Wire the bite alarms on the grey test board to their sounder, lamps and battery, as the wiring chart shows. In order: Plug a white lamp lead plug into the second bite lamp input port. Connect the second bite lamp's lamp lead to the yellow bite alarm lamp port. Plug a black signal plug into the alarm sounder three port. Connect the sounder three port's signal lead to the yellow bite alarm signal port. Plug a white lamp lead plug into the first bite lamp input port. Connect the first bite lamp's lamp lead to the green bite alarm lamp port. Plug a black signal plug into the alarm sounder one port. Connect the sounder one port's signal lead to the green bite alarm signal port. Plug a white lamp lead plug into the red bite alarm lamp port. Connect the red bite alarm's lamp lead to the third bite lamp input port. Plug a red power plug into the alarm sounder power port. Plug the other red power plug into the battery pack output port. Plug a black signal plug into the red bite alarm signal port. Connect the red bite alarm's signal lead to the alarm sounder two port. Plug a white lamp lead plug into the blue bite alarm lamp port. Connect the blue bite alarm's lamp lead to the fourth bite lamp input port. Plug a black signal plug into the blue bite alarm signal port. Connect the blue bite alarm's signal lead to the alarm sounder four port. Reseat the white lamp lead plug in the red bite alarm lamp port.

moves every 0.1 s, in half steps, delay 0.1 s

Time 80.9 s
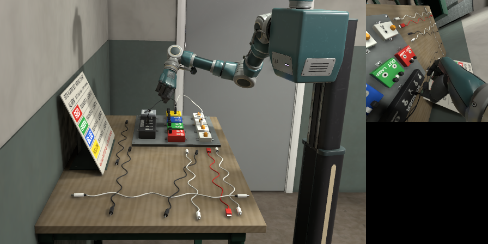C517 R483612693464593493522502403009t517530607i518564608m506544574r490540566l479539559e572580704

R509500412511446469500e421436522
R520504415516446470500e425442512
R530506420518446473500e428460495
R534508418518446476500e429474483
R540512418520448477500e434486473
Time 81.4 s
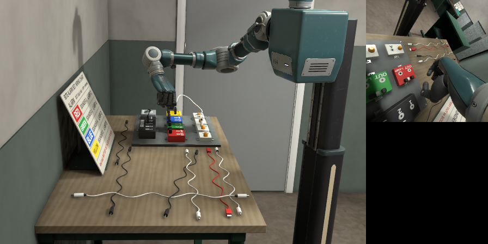C517 R489614669498600499571501430009t517530607i518564608m506544574r491540566l479539559e546566706

R543514421524450479500e434494464
R546518421527450485500e437500459
R547520422528450486500e439502453
R550526425528450489500e439504445
R548532429528452492500e439506439
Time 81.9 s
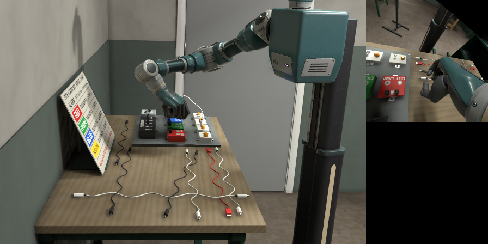C517 R500619651508597524594501466009t517530607i518564608m506544574r491540566l479539559e533565698

R546544432528454494500e442510430
R541556439527458496500e445510425
R528566458518470499500e458504438
R516568479510484499500e472500455
R509556492504492499500e482498470
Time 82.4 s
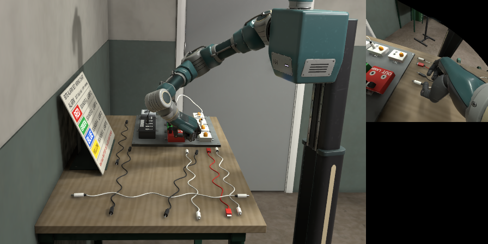C517 R508633637499589546600500502009t517530607i518564608m506544574r491540566l479539559e518567679

R506540494e486496480
R504520496500498500500e493496490
hold
hold
hold
hold
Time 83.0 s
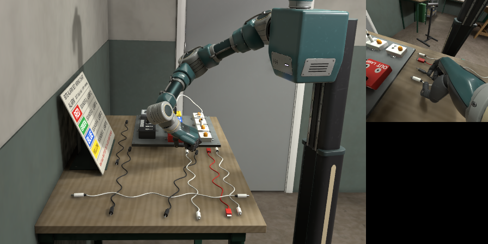C517 R509641636498588548600500505009t517530607i518564608m506544574r491540566l479539559e514567674

R503504514500500497500t500505500i500494500e497490508
R506508528500500494500e497482514
R506516537500502494500i501494500e501488516
R506526534500502494500t500502500i501496500
R504528521
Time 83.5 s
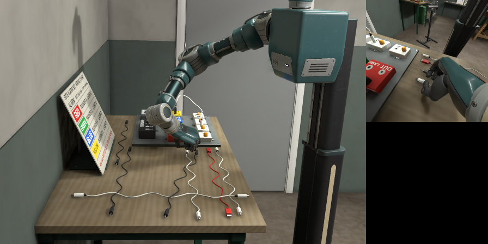C517 R510644642502588547600496504001t517534607i518558608m506544574r491540566l479539559e514564676

R503524506t500502499i500499499
R503518497t500502499
R501512499t500499499i500499499
R493508499t500501499i500496499m500500498r500500499l500501499
R484506499i501495499m500500497r500500497l500501498
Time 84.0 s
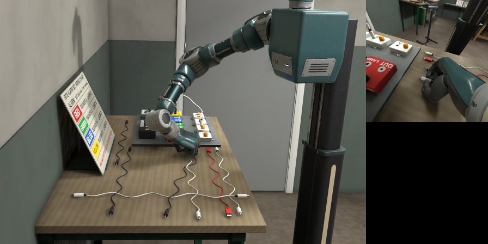C517 R510648644503588547600494504000t518535606i519557607m506544574r491540566l479539559e515566676

R479504499t500503499m500500497l500500497
R480500497i501496498l500500498
R490488499500500506500t500501499i500499499m500500501r500500501l500500501
R499472496500500511500t500499500i499501500m500500502r500500502
R501464482i499502500
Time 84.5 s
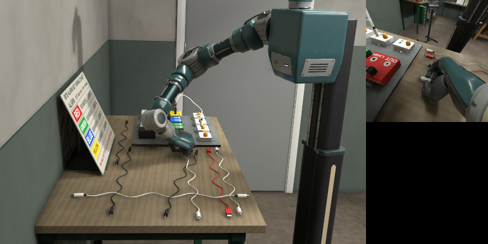C517 R505647644501588547600497504001t518534606i519557608m506544572r491540564l478539557e514566675

R499464465t500497500i499503499
R497474460t500495500i499507499r500500501l500500501
R496484467t500497500i499506500m500500501
R500492483
R503498494
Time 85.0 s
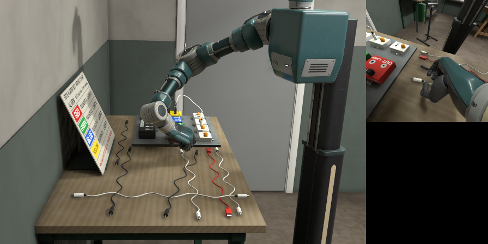C517 R504640636499588547600499504009t518530606i518564608m506544574r491540566l478539559e512564672

hold
hold
hold
R504504507501494501500
R506508517501488501500
R507520527500482500500
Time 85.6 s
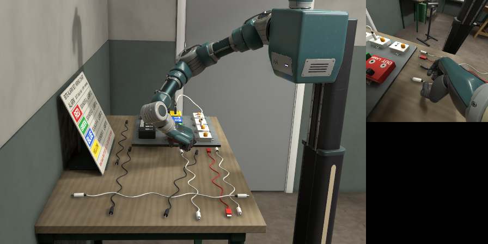C517 R504641637498588548600500506009t518530606i518564608m506544574r491540566l478539559e512564672

R507530530500480500500
R506534523500486500500
R503532511
R503524503
R503516500
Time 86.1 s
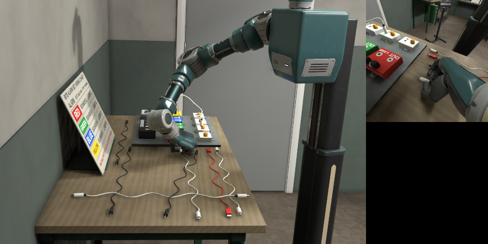C517 R505649643492588547598499518009t518530606i518564608m506544574r491540566l478539559e514567673

hold
hold
Rt499505501i500496501
hold
Ri500496500
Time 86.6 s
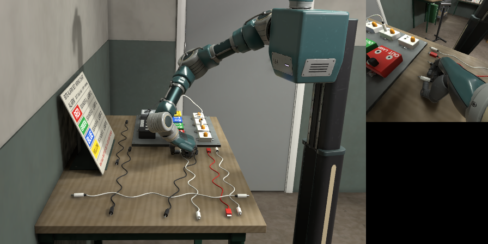C517 R505650643492588547598499518008t518530606i518563607m506544574r491540566l478539559e514567673

Ri500495500
hold
Rt499502500i500498500
R503506500t499499499
Rt500502498i501497498m500500498r499500498l501500499
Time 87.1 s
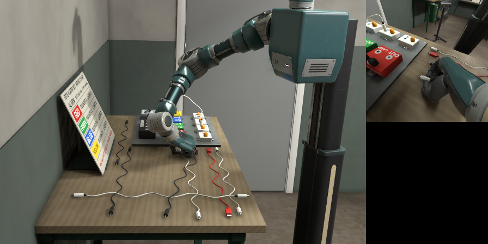C517 R505650643492588547598500518002t518534606i518558608m506544574r491540566l478539559e514567673

Rt500504498i501495498m500500497r499500497l501500497
Rm500500497
Rt499505499i500495499m500500497r500500497
Rm500500497r500500497l501500498
hold
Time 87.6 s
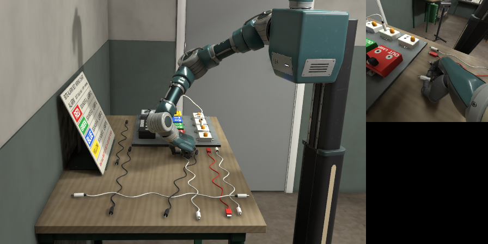C517 R505650643492588547598500518001t519535605i519557606m507544571r490540562l479540556e514567673

Rm500500497r500500497l500500498
hold
R503496500t500506498m500500497r500501497l500500498
R503482500499502501500e496484510
R503462500497504500500t500505498m500500497l500501498
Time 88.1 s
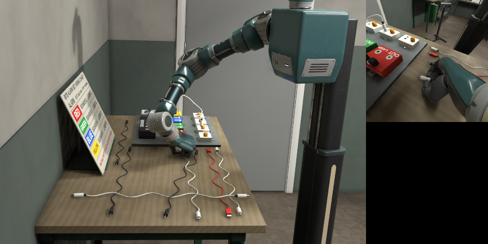C517 R505649643492588546598500518000t518535606i518557607m507544566r490541558l479540553e514566674

R501444499496508499500t500503499i501497499m500501498r500501499
R504432493493514499500t500502499m500501500r500502500l500501500
R504422484489522500500m500500501r500501501
R504420470484528499500m500499502l501500501
R506424455482534499500t500504498
